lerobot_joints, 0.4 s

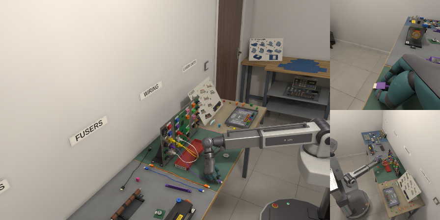R joints -17 84 183 47 -92 -53, 582 321 866, -53 9 -84, 19 98 -1, 4, tips 16 30 123, 16 61 122, 6 36 87, -8 31 78, -18 32 71. Torso joints 601. Base. Camera 415 1460 1964, 34 -81 -47, -93 -35 -6
{"j1.pos": -16.8, "j2.pos": 83.6, "j3.pos": 183.1, "j4.pos": 46.7, "j5.pos": -91.8, "j6.pos": -52.7, "grip.pos": 4, "thumb_x.pos": 16.4, "thumb_y.pos": 29.8, "thumb_z.pos": 122.7, "index_x.pos": 16.3, "index_y.pos": 61.0, "index_z.pos": 121.8, "middle_x.pos": 6.0, "middle_y.pos": 36.5, "middle_z.pos": 86.5, "ring_x.pos": -8.4, "ring_y.pos": 31.5, "ring_z.pos": 78.5, "little_x.pos": -18.4, "little_y.pos": 32.3, "little_z.pos": 70.8, "t1.pos": 601.4, "forward.pos": 0.0, "left.pos": 0.0, "turn_left.pos": 0.0}

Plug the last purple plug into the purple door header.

{"j1.pos": -16.8, "j2.pos": 83.2, "j3.pos": 181.2, "j4.pos": 47.1, "j5.pos": -91.2, "j6.pos": -52.9, "grip.pos": 0, "thumb_x.pos": 16.6, "thumb_y.pos": 47.8, "thumb_z.pos": 116.1, "index_x.pos": 17.7, "index_y.pos": 50.4, "index_z.pos": 119.2, "middle_x.pos": 7.0, "middle_y.pos": 33.6, "middle_z.pos": 81.3, "ring_x.pos": -8.3, "ring_y.pos": 29.9, "ring_z.pos": 72.9, "little_x.pos": -16.1, "little_y.pos": 30.9, "little_z.pos": 65.4, "t1.pos": 601.0, "forward.pos": 0.0, "left.pos": -0.1, "turn_left.pos": 0.0}
